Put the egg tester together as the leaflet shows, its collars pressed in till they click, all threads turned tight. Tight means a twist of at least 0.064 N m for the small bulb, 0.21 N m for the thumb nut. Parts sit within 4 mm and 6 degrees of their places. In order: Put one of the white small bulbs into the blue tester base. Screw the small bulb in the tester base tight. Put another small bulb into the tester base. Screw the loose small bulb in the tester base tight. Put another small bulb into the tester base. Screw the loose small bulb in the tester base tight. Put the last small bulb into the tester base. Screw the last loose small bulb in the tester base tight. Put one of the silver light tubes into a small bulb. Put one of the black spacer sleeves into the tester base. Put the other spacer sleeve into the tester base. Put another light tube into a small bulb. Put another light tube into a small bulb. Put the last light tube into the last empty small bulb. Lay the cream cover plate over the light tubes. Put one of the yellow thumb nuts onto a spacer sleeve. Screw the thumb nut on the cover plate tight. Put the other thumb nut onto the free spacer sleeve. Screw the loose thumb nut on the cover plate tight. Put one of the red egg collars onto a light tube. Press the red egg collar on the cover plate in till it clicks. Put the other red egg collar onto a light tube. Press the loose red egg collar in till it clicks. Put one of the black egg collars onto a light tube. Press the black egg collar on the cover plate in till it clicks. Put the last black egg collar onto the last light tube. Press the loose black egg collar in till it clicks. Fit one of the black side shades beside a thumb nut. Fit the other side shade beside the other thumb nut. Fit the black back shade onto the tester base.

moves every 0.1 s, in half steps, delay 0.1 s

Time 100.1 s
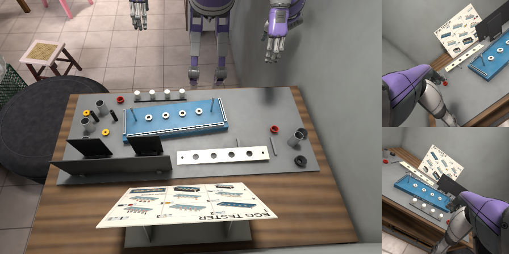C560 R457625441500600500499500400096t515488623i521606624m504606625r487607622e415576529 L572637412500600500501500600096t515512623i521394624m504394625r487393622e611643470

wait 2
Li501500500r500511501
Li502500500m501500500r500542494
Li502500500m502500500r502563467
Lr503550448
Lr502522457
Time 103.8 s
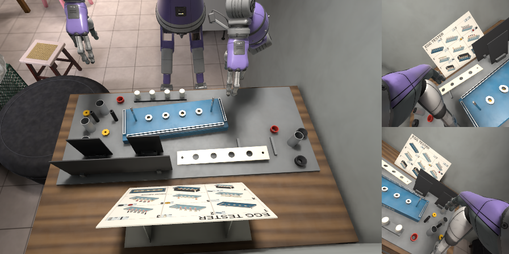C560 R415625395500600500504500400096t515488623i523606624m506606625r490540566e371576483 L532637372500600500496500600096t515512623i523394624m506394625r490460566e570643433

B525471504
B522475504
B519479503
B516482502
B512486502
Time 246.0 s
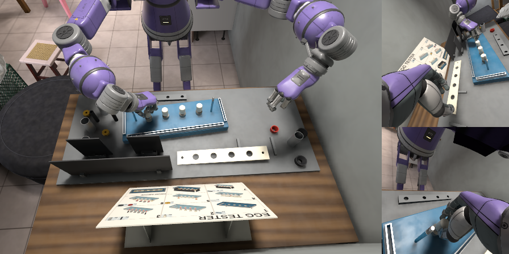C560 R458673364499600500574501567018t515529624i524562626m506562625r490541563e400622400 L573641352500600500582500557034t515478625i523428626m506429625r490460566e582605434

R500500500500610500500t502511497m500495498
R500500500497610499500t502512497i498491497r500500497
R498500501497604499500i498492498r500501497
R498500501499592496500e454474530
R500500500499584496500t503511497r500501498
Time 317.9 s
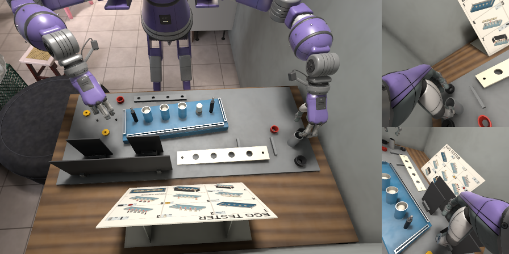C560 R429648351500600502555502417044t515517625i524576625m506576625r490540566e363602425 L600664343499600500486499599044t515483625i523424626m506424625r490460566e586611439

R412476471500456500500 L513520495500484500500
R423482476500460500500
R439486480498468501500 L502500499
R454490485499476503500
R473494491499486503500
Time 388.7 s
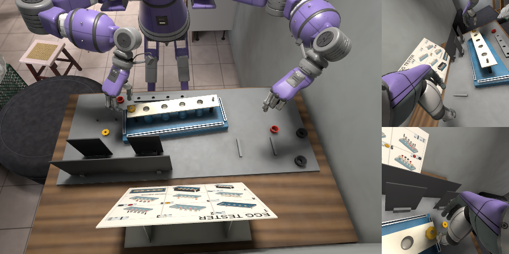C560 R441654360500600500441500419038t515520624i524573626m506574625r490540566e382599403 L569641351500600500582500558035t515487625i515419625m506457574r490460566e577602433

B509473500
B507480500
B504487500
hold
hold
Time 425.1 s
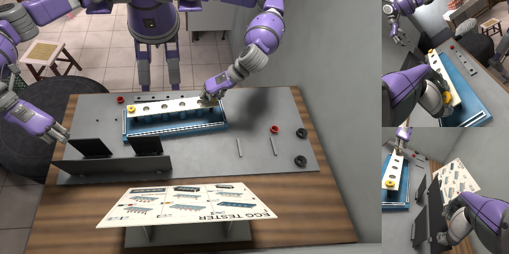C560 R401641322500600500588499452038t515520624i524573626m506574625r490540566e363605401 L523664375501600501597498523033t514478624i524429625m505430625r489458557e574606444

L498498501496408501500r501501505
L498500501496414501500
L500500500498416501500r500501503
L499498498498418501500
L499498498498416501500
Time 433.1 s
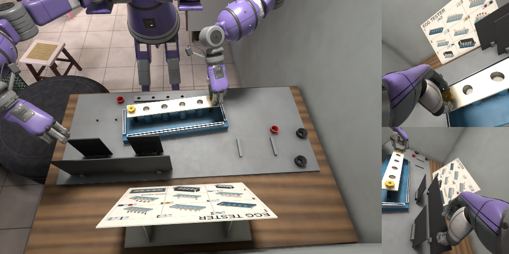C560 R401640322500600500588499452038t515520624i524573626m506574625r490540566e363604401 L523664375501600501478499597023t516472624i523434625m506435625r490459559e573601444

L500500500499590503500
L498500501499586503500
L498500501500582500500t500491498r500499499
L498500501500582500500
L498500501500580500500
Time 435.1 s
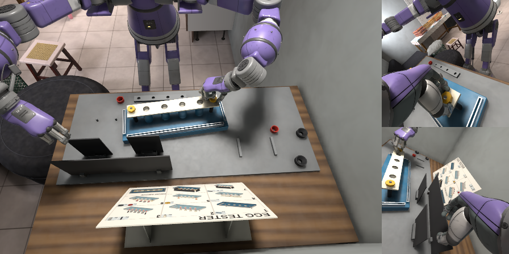C560 R401641322500600500588500452038t515520624i524573626m506574625r490540566e363606401 L523664375501600500596500470029t514476624i524432625m506432625r490458556e566607430

L500500500498394501500i500498500m500498500r500501504
L501502502498398501500r500501505
L500498500498398501500r500501505e527500571
L500498500498406501500r500501505
L500500500498414501500i500499501
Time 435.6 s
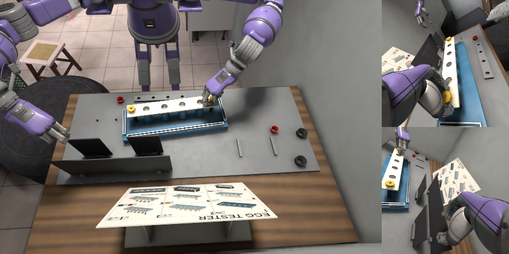C560 R401641322500600500588499452038t515520624i524573626m506574625r490540566e363605401 L523664375501600501585498553033t515478624i524430625m506429625r490459561e576607450

L498500501498418501500r500501503
L498500501498418501500
L500500500498416501500i500499500r500500501
L499500498498410501500
L499500498498404501500
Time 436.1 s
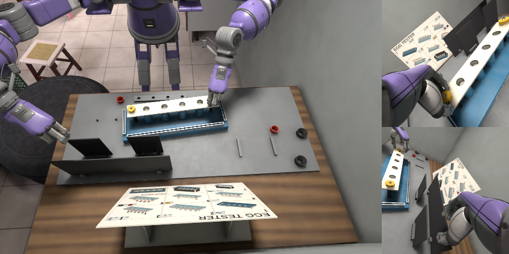C560 R401641322500600500588500452038t515520624i524573626m506574625r490540566e363604401 L523664375501600501523499597034t515478624i524429626m506429625r490460565e577607455

L499500498500402500500
L499500498500396500500e460480404
L499500498501394497500m500499501e451474397
L500500500501394497500e441474398
L500500500501396497500
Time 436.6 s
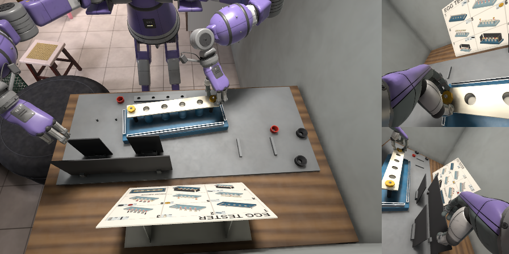C560 R401640322500600500588500452038t515520624i524573626m506574625r490540566e363604401 L523664374499600500429500571034t515478624i524428626m506428625r490460566e570603436

L500500500502400499500t500499501i500503500m500503500e439482422
Re500500500 L498500501502422499500t500496501i500506500m500506500e450470446
L498500501501452497500t500496500e465468468
L501500502502478499500t500494500i500506500m500506500
L500500500502492499500t500494500i500506500m500506500
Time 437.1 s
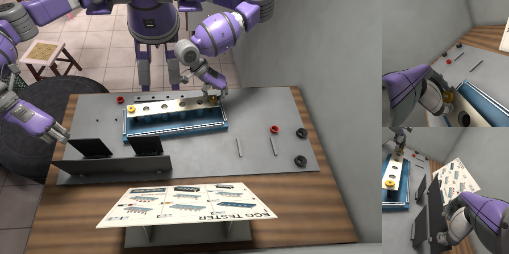C560 R401641322500600500588500452038t515520624i524573626m506574625r490540566e363604401 L523664374501600499401501510026t515474625i524434626m506434626r490460566e556597419

Lt500500499i500501500m500506500
Lt501497499i499503499m500502499
L498502501501506502500t501491497i499505498m500503497r500500499
L498502501501538502500t502481495i498510497m500508496r500500497
L500500500500574500500t503471490i498515495m499513494e538492544
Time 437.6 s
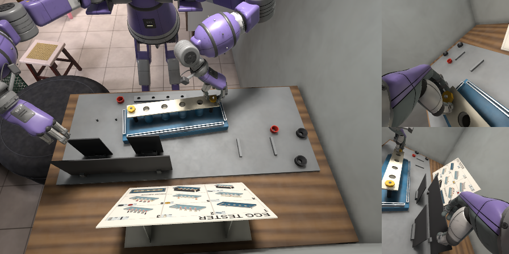C560 R401641322500600500588500452038t515520624i524573626m506574625r490540566e363604401 L523664374500600500401500513022t515473624i524435626m506436625r490460565e556597419

L500500500500594500500t503469489i497517494m499515494r500500497
L500500500500600500500r500500497
L500500500501598502500i498518494m500513494
L498500501501600502500t502470488r500500497e555522595
L498500501500600500500i498518494
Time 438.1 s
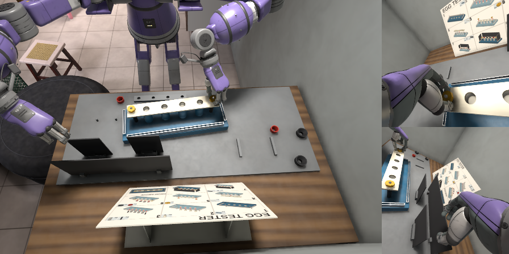C560 R401641322500600500588500452038t515520624i524573626m506574625r490540566e363604401 L523664374500600501446500584019t516471624i524435626m506438625r490460560e569599435

L496500501500600500500r500499497
L496500501501598502500
L496500501501590502500e514514548
L496500501501586502500r500499499
L496500501501582502500
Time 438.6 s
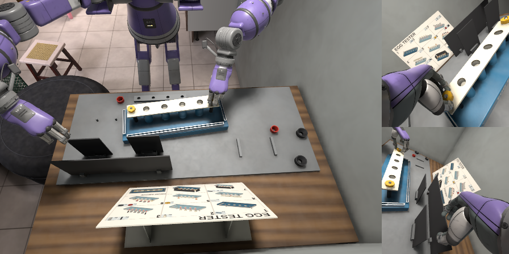C560 R401640322500600500588500452038t515520624i524573626m506574625r490540566e363604401 L523664374501600500529500596019t518471624i524434626m505438625r490459557e577605455

L497500503501582502500t498471488i497519493r500499499
L497500503501584502500
L495500504503584501500t494472489r499499499e492506460
L493500505503560501500
L494500507503528501500t491472489i497520493m501510495
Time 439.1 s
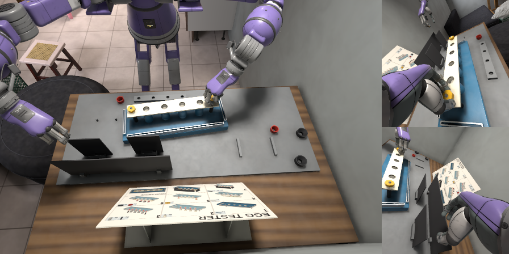C560 R401641321500600500588500452038t515520624i524573626m506574625r490540566e363605401 L524664374500600499586500552018t523470624i524434626m505440624r490457556e576605452

hold
Lt487472488
Lt492475490i498518494m501508496
Lt494488497i499508498m501504498
Lt501500500i500499500m500501500
Lt500501500m500499500
Lt500501500i500499500m500498500
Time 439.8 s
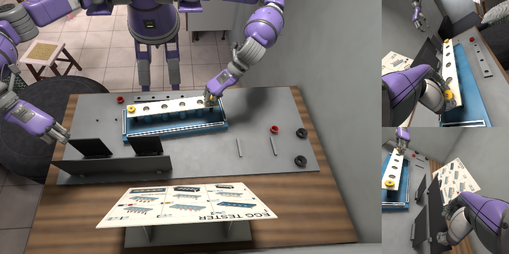C560 R401641321500600500588500452038t515520624i524573626m506574625r490540566e363605401 L524664374500600498588501547020t525471624i524432626m504440625r489457555e576606450

Lt499502500i500498500m500498500
Lt499504500i500497500m500496500
Lt495507500i500494499m501490500r500502504
Lt493505500i500496499m501488500r501503506
Lt493502500i500499500m503492500r501502508
Li500502500m502499500
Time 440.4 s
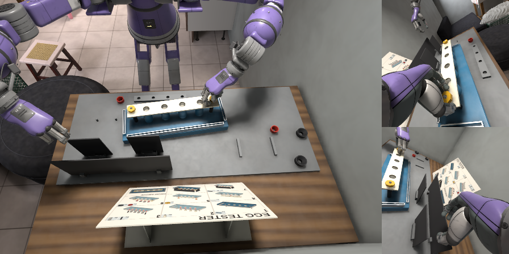C560 R401641322500600500588500452038t515520624i524573626m506574625r490540566e363605401 L523664375500600499589500546034t520477624i524427625m505429625r490459559e576606450

L500500500502474499500t498500500r500500504
L500500500502440499500t499500500
L500500500500422500500t499500500
L498500501498416501500r500500501
L498500501500416500500
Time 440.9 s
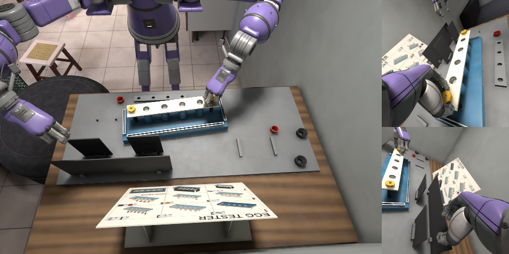C560 R401641322500600500588499452038t515520624i524573626m506574625r490540566e363605401 L523664375500600500561499579034t516478624i524429625m507428625r490460565e577607454

L500500500500414500500
L501500497499416498500
L501498497497428499500t500496500i500504500m500504500
L499498498498450501500
L500500500500472500500t500496500i500504500m500504500
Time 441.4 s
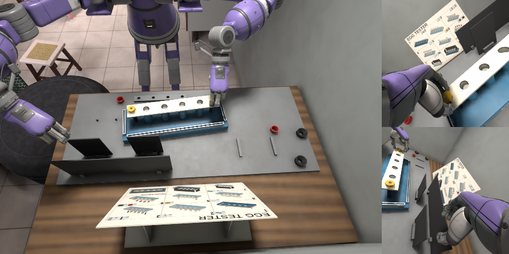C560 R401641322500600500588500452038t515520624i524573626m506574625r490540566e363605401 L523664375500600500495500600030t515476624i524431625m507431625r490460566e576606452

Lt500497500i500504500m500504500
Lt500497500i500505500m500504500
Lt499499500i500499500m500499500
Lt500492498i499504499m500503499r500500499
L501502502500528500500t501481494i498510497m499509496r500500497
L500502500502564499500t503471489i498516495m499515494
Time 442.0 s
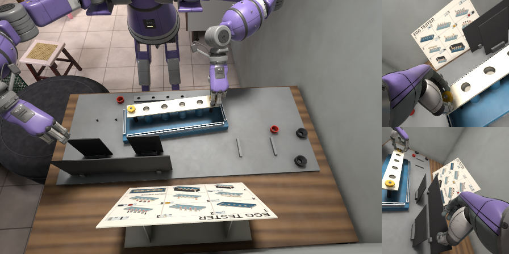C560 R401641322500600500588500452038t515520624i524573626m506574625r490540566e363605401 L523664374500600500487500599024t515472624i524433626m507433625r490460566e576606450

L501502502503584501500r500500497
L501500502501588502500i498516495m500514495r500500497
L498500501498582501500t497474490
L497498499498554501500t493475490r500500497
L496498501t491475490
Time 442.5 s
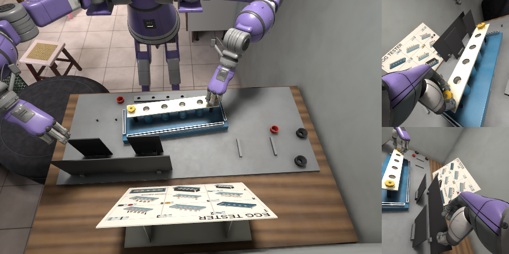C560 R401641322500600500588500452038t515520624i524573626m506574625r490540566e363605401 L523664374501600500552499585017t524468623i524435625m505437624r490460561e577608456

Lt489474490r500499497
hold
Lt494479492i499513496m500508496
Lt496492498i499505499m500503499r500500501
Lt500501500i500499500m501500500r500501501
Lt500501500i500499500m500499500r500501501
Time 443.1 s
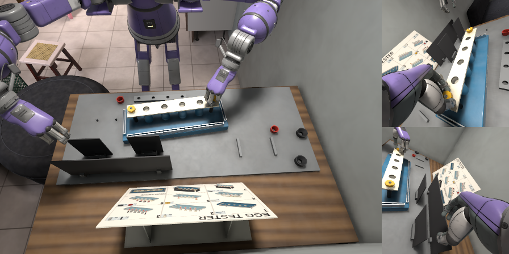C560 R401641322500600500588500452038t515520624i524573626m506574625r490540566e363605401 L523664374501600500560500580018t524469624i524435625m505437624r490459558e577608456

L498500501500502500500t500502500i500498500m500499500
Lt500502500i500498500m500498500
Lt499505500i500495500m500495500r500500501
Lt495508500i500494500m501492500r500500504
Lt493507501r500500505
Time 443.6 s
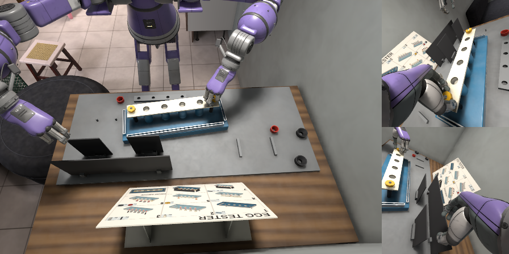C560 R401641322500600500588500452038t515520624i524573626m506574625r490540566e363605401 L523664374500600500561500579026t524473624i524431626m505433625r490460559e577608455

Lt493504501i500498500r500500505
hold
Lr500500502
Lt499500500
Lr500500501
hold
L500498500
L500476500
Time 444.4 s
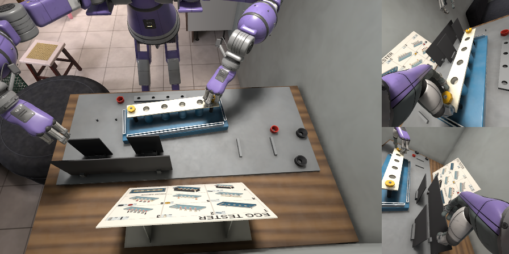C560 R401641322500600500588500452038t515520624i524573626m506574625r490540566e363605401 L523664374500600500561500579038t516480625i524427626m506427625r490460566e577608455

L498452501t499502500i500498500m501498501
L479446501e495480493
L452456503500498500500e491474476
L422478503502496499500
L397500504502494499500
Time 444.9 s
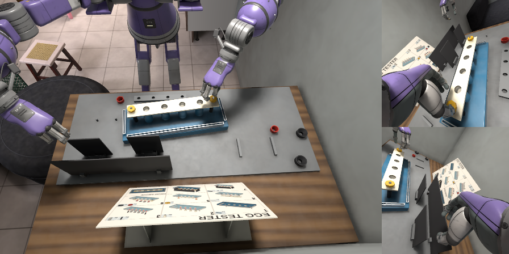C560 R401640322500600500588499452038t515520624i524573626m506574625r490540566e363604401 L518654375500600499561500580041t515481625i524425626m507425626r490460566e577604454

L385512507500494500500
L386514509498494501500e462476420
L385514511499494503500e451476414
L385512513501494502500e441478411
L386514515500494500500
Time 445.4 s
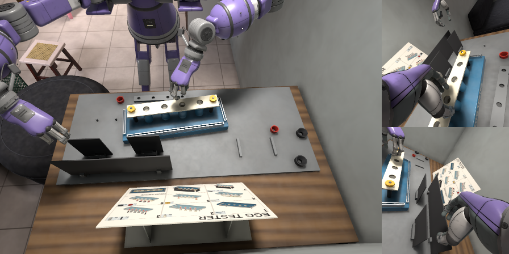C560 R401641322500600500588500452038t515520624i524573626m506574625r490540566e363604401 L489656377501600500556500583042t515481625i524425626m507425626r490460566e567598433

L385514517500494500500
L388512520499494503500
L389514524499494503500e400496422
L386514527500494500500
L385514530500494500500
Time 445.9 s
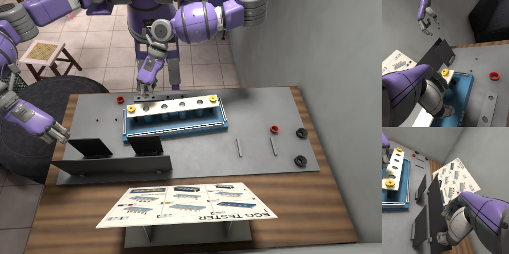C560 R401641322500600500588500452038t515520624i524573626m506574625r490540566e363605401 L461659381501600500552500585042t515481625i524425626m507425626r490460566e545596410

L386514532501494502500
L392514532499494503500e378510460
L405524531500494500500e389510471
L421534528500496500500e399524482
L449552517e434538488
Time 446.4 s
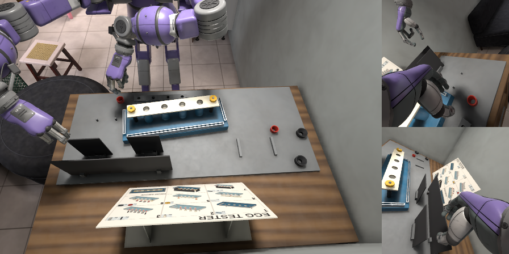C560 R401640322500600500588499452038t515520624i524573626m506574625r490540566e363604401 L429664390501600500546499589042t515481625i524425626m507425626r490460566e513598396

L475566507e461544493
L494564502e486542497
L501554502e493536498
L501534502
hold
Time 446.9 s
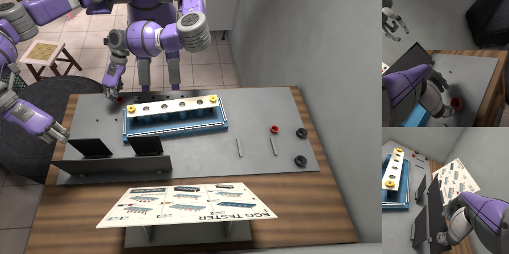C560 R401640322500600500588499452038t515520624i524573626m506574625r490540566e363604401 L422679393500600500546499589042t515481625i524425626m507425626r490460566e503608395

hold
L502498499500498500500
hold
L500500500
L500502500
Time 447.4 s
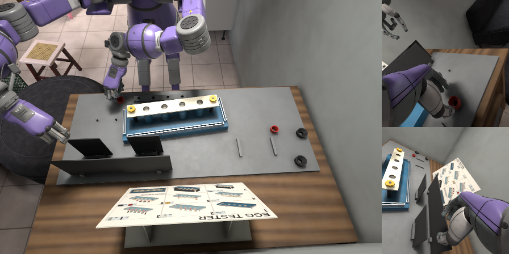C560 R401641322500600500588500452038t515520624i524573626m506574625r490540566e363605401 L422681392500600500545500589042t515481625i524425626m507425626r490460566e503609394

L498516501
L498532501
L498538501
L500536500
L500528500
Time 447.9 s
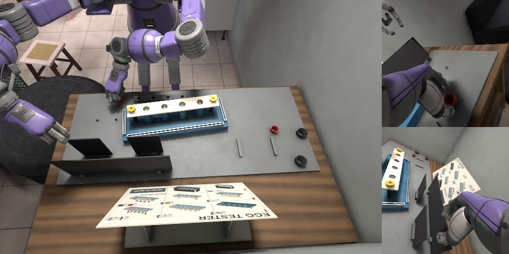C560 R401641322500600500588500452038t515520624i524573626m506574625r490540566e363605401 L422687393500600500545499589042t515481625i524425626m507425626r490460566e502613394

L500518500e498508501
L500510500e494498500
Le500500500
hold
Lt500496500i500503500m500503500
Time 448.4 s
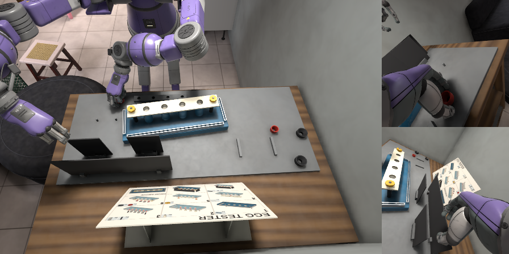C560 R401641322500600500588500452038t515520624i524573626m506574625r490540566e363605401 L422691393500600500545500589042t515481625i524425626m507425626r490460566e501616395

Lt500493500i500506500m500506500
hold
Lt500494500i500506500m500506500
Lt500495500i500506500m500506500
Lt500499500i500506500m500501500
